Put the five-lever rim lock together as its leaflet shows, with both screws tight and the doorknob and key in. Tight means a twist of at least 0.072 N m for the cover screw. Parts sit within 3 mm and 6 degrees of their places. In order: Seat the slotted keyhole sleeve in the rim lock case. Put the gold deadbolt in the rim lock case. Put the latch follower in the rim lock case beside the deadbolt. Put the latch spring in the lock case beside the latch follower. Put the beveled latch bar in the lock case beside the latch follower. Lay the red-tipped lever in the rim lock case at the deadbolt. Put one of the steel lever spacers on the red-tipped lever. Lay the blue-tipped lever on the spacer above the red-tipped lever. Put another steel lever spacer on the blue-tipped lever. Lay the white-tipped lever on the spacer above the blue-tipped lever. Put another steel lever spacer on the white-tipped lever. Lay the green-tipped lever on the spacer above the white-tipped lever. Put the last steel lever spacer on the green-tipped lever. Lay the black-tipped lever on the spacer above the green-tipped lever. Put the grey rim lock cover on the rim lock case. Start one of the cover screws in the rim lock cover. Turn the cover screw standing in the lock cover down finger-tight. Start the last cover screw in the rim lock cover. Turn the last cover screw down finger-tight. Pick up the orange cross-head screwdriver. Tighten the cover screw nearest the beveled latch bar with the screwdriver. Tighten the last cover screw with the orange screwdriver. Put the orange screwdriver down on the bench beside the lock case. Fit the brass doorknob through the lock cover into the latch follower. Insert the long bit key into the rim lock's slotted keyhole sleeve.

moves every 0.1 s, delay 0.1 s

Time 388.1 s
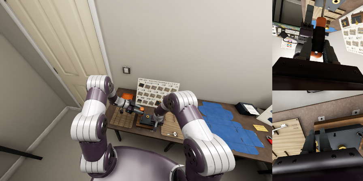C545 R542691335501600500402501520015e546569306 L513652350588548493507501600032e462563323

R513483506 L501493500502487500500
R529483514 L502482501501485500500
R543488522500500500540 L505474503500485501500
R551493527500500500540 L509479508500480501500
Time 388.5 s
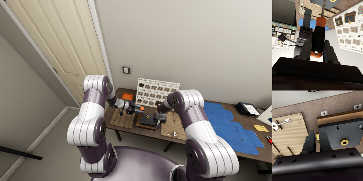C545 R551685339500600500402500520015e553566305 L514647350587548510489500599032e463555314

R554495528500500500540 L510488512500473501500
R553496528500500499515 L510494514500469501500
R551496528 L510495514501468500500
R550496527 L509496514502468499500
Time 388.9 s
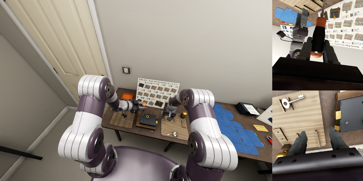C545 R573683352500600499402500519060e566571309 L518642356576549543450499587032e469551302

R547496524 L508497514501469498500
R536497518 L506499513498473501500
R522499512 L503503511493480505500
R510499506 L499509508485488511500
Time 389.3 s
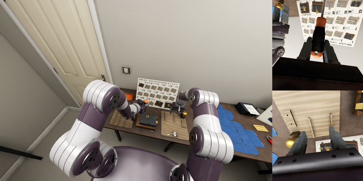C545 R590682361500600499402500520060e574576313 L521642363551550570419500559032e477550296

L497512505479495514500
L496509502481498512500
L496506501487499508500
L497505501490499506500
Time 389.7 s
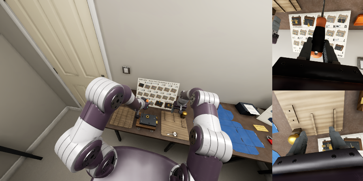C545 R591682362500600500402500520060e574577313 L520647365535575556415500552032e479548297

L497504501491499506500
L498502501492500506500
L498504501489500507500
L495509502482499511500
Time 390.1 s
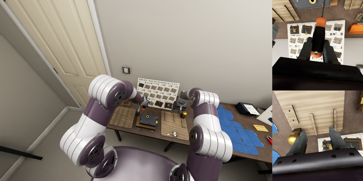C545 R591682362500600500402500520060e574577313 L519649366527585545414500552032e480548301

L494512503476498514500
L493512504474498516500
L493512505475495514500
L493513508482487506500
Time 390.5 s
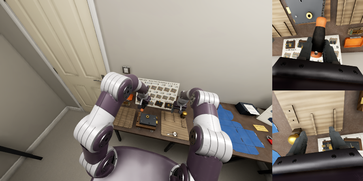C545 R591682362501600500402501520060e574577313 L517654367508599512413500549031e487556314

L493515511489478499500
L493516514493471495500
L493517516495468493500
L493517517495468492500
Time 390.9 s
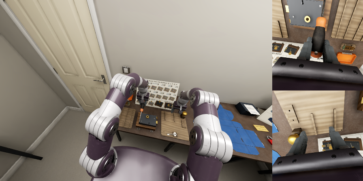C545 R591682362500600500402500520060e574576312 L515661373509600497402509516032e486564324

L493517518495467492500
L493517518493467493500
L494516517492468493500
L494516517491469493500
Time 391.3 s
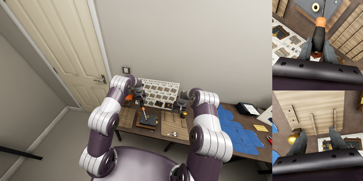C545 R591682362500600500402500520060e574576312 L512669381522597494408519466032e481572332

L493516517490469493500
L493517517489468494500
L494517516488469494500
L495518513487470494500
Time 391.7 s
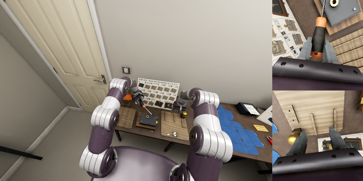C545 R591682362500600500402500520060e574576312 L510676388534594492436517425031e477583339

L496521511488473495500
L496530509493483497500
L496537507498493499500
L498542504
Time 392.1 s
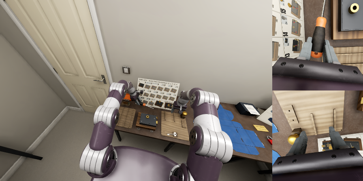C545 R591682362501600500402501520060e574576312 L508688393543590490463508407031e474596344

L499541501
L499533498
Re500503501 L499523498e501517507
L499515498e500511506
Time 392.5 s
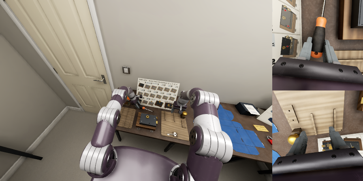C545 R591682362500600500402501520060e574576312 L507704394543590491464507407031e474608346

L500510498500500500514e500511503
L500504499500500500511
hold
hold
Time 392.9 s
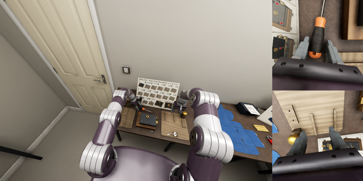C545 R591681362500600500402501520060e574576312 L507707394543590491465507407043e474610347

hold
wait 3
R499499498
hold
hold
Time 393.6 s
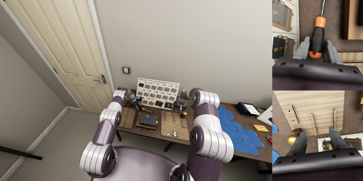C545 R591681361500600500402501520060e574576312 L507707394543590491464508407042e474610347

R508498500502500500500 L500487498
R520498502504500500500 L499473498
R535498505507500499500 L494457498
R545499507509500498500 L485449496500500501500
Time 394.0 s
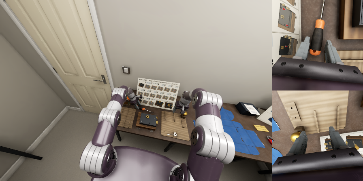C545 R600681363501600506402500519060e579577310 L506697394543590491465508407042e474600346

R546502506509500498500 L466458494501500507500
R541506506509500498500 L448473491502500512500
R527509504506500498500 L439485490503500514500
R514510502 L435490490503501515500
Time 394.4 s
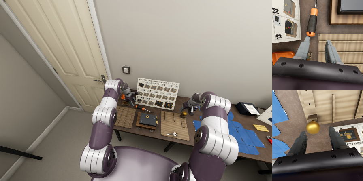C545 R616684366502599517402499519060e587582309 L487684391530595495464507407042e466582342

R504506500 L435492489502501515500
L436492489502500514500
L438492489503500514500
L441492490503500514500
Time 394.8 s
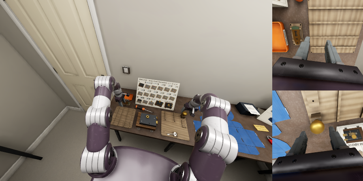C545 R617685366503598517402500519060e588583309 L460681386511599499463503407042e457574338

L455493492502500511500
L470495495501500507500
L486498497500500504500
L495499499
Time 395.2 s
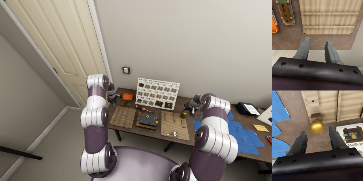C545 R618685366503598517402500519060e589583310 L447679384501600501463501407042e453571336

hold
hold
R500505499
R500511499
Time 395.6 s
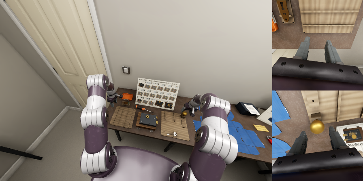C545 R618686366503598517402500519060e589584310 L446679384500600501463500407042e453571336

R500514499
R500514499
R500512499
R500510499
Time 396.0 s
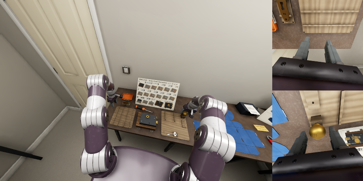C545 R617693366503599517402500519060e589589311 L446679384500600501463500407042e453571336

R500505499
hold
R499500498
R499500498500500500471
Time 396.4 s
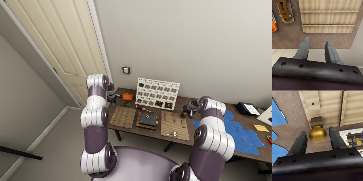C545 R618694366503598517402500519060e590590311 L446679384500600501463500407042e453571336

R500499499
hold
hold
hold
hold
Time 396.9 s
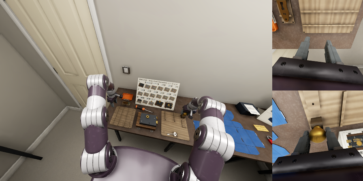C545 R618694366503598517402500519043e590590311 L446679384500600501463500407042e453571336

R499487499
R499473498
R497457498
R491450497
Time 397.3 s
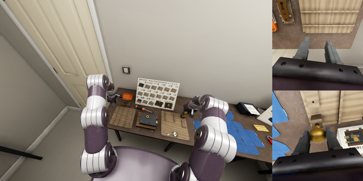C545 R617684366504598518402500519043e588582309 L446679384500600501463500407042e453571336

R471464496499500500500
R450485495
R440498495
R438499495
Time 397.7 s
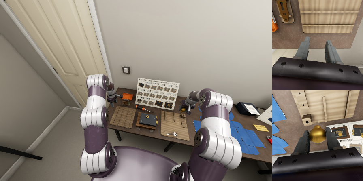C545 R600676365504598517402501520043e577571307 L446679384500600501463500407042e453571336

R438499494
R438499493
R438499493
R439499493
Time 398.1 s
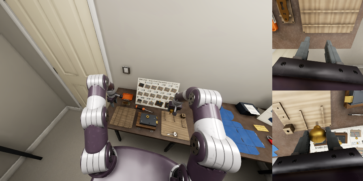C545 R573675362505598517402501520043e563566306 L446679384500600501463500407042e453571336

R439499494
R438499494
R439499493
R441499493
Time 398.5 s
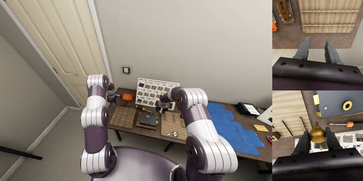C545 R548675360505598517402502520043e549565304 L447679384500600501463500407042e453571336

R448500494
R458501495
R474503497
R488505498
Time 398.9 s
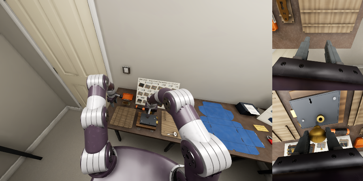C545 R530676359505598517402502520043e539566304 L447679384500600501463500407042e454571336

R496504498
hold
hold
hold
hold
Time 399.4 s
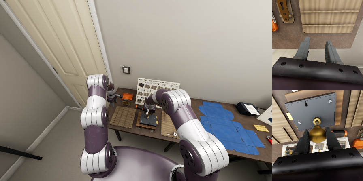C545 R529678358504599517402501519043e538567304 L447679384500600501463500407042e454571336

R501499499
R502499499
hold
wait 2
R501500499500500501500
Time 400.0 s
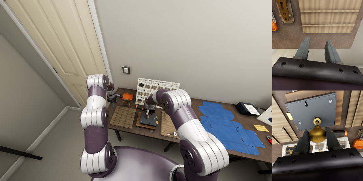C545 R529678359504599517402501519043e538567304 L447679384500600501463500407042e453571336

R501501499
R501502499
R501503499
hold
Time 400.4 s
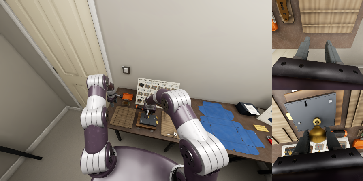C545 R529679359503599516402500519043e539568305 L447679384500600501463500407042e453571336

hold
hold
R500501498
R500504498
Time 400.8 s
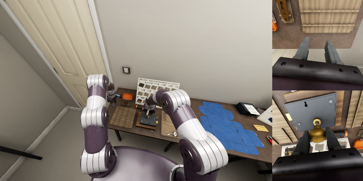C545 R529680359503599516402500519043e538568305 L447679384500600501463500407042e453571336

R501506499
R501506500
R501505499
R501503498
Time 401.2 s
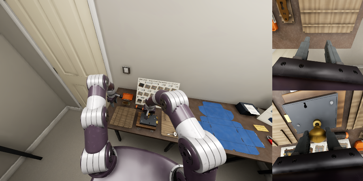C545 R529683359503599516402500519043e538570306 L447679384500600501463500407042e453571336

R501501498
hold
hold
R500503499
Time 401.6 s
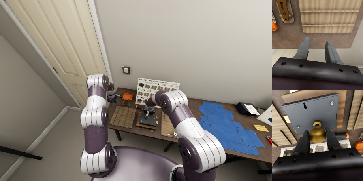C545 R529683359503599517402500519043e538571307 L447679384500600501463500407042e453571336

R500507499
R501508499
R501507499
R501504499
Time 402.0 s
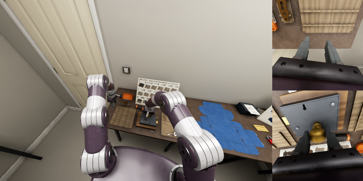C545 R529687359503599516402500519043e538573308 L447679384500600501463500407042e453571336

hold
hold
R501500499500500500514
R501500499500500500512
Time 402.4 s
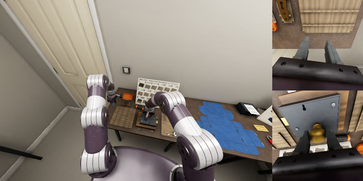C545 R529687359503599516402500519055e538574308 L447679384500600501463500407042e454571336

hold
hold
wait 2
R501487498
R501474497500501501500
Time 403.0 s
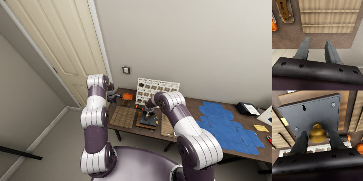C545 R529687359503599516402500519055e538572308 L447679384500600501463500407042e453571336

R506467495500504502500
R513470490499508505500
R523483483499516510500
R533499477499524514500
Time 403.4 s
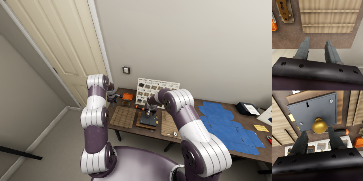C545 R533675356499599516404495528055e544563302 L447679384500600501463500407042e454571336

R539507474497528516500
R539509473496528517462
R539509473495528517500
R538508473494528516500
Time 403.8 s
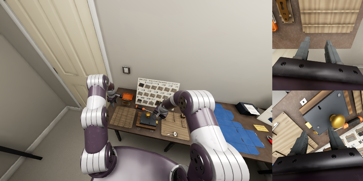C545 R548678345482597516427476564028e558563297 L447679384500600501463500407042e453571336

R538508473492527515500
R538508473491527515500
R538509473489527516500
R537510474488526516500
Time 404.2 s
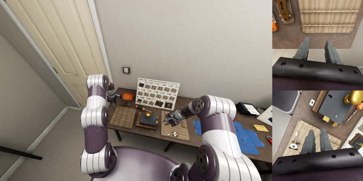C545 R565681334466593515466473590017e574566294 L447679384500600501463500407042e453571336

R533514477487525515500
R527518480486523514500
R522526483490515509500
R517532487496506503500
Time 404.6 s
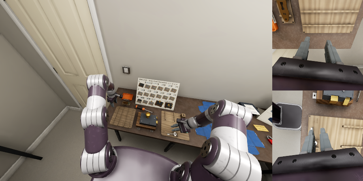C545 R577688325451586514505487599017e590576294 L446679384500600501463500407042e453571336

R510529492
R504522496
R501512499500500499500
hold
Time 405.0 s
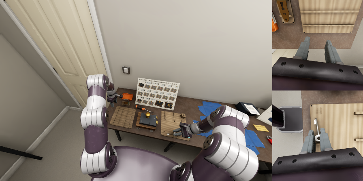C545 R581699322450585513508489599017e594584296 L446679384500600501463500407042e453571336

hold
hold
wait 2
R499499499
hold
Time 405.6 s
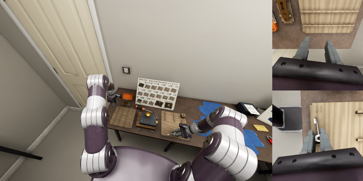C545 R581700322450586514508489599017e594584296 L446679384500600501463500407042e453571336

hold
hold
R497503500
R495507501
R493509501
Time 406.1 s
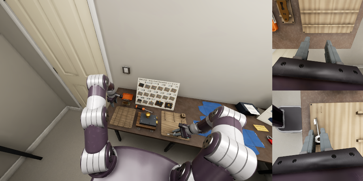C545 R580701323450585514508489599017e594586297 L446679384500600501463500407042e453571336

R493509500500500500495
R493509500
R494507501
R497504500
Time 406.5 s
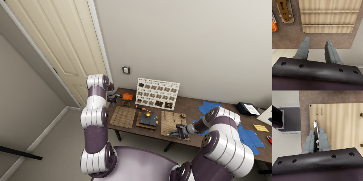C545 R577705323450586513508489599012e593589299 L446679384500600501463500407042e453571336

hold
hold
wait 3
R499499499500500500487
hold
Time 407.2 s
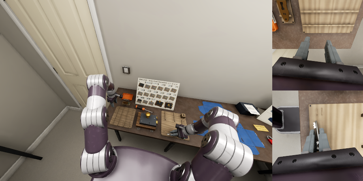C545 R577706323450586513508489599012e593589299 L446679384500600501463500407042e453571336

R500499499
hold
hold
hold
R499488502
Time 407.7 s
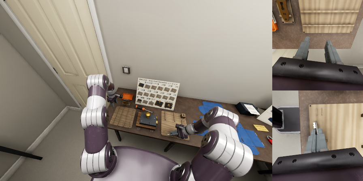C545 R577706323450586513508489599004e593589299 L446679384500600501463500407042e453571336

R498476506500501498500
R497471515499504489500
R497473525498508478500
R497475532498511472500
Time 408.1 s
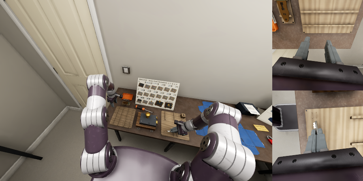C545 R576695330466593515512489599004e583576299 L446679384500600501463500407042e453571336

R496476534499512472500
R493476532505509476500
R490478529511505480500 L501499499
R489483518512502488500
